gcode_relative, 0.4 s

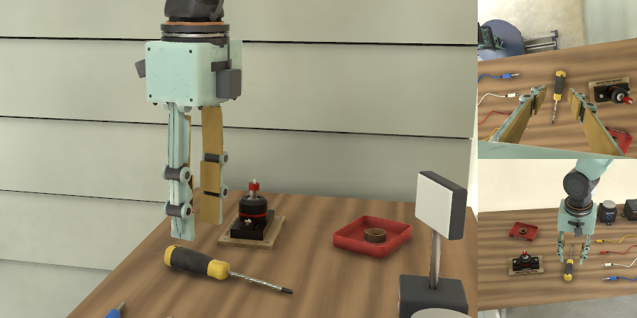R 553 -382 942, 0 0 -100, 96 -28 0, 60. Camera -237 -620 1234, 94 21 -25, 22 -98 0

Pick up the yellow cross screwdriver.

G91 G1 X0.4 Y1.1 Z-5.2
